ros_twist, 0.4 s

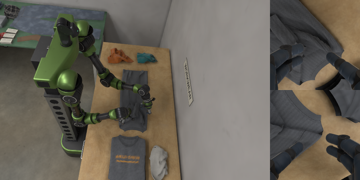R 431 -173 963, 0 1 -100, -60 -80 0, 37, tips 0 -28 145, 12 27 147, -12 27 147. L 596 -70 954, 0 2 -100, 60 -80 -2, 38, tips 0 28 145, 12 -27 146, -12 -27 147. Base. Camera 376 -890 2432, 7 57 -82, 99 2 10

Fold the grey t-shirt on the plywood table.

right_twist: {linear: {x: -0.020, y: 0.034, z: -0.091}, angular: {x: 0.05, y: 0.00, z: 0.30}}
right_gripper: {position: 0.037}
right_thumb: {thumb_x: 0.000, thumb_y: 0.000, thumb_z: 0.000}
right_index: {index_x: 0.000, index_y: 0.000, index_z: 0.000}
right_middle: {middle_x: 0.000, middle_y: 0.000, middle_z: 0.000}
left_twist: {linear: {x: 0.018, y: -0.124, z: -0.082}, angular: {x: 0.09, y: 0.00, z: -0.28}}
left_gripper: {position: 0.038}
left_thumb: {thumb_x: 0.000, thumb_y: 0.000, thumb_z: 0.000}
left_index: {index_x: 0.000, index_y: 0.000, index_z: 0.000}
left_middle: {middle_x: 0.000, middle_y: 0.000, middle_z: 0.000}
cmd_vel: {linear: {x: 0.000, y: 0.000}, angular: {z: 0.000}}
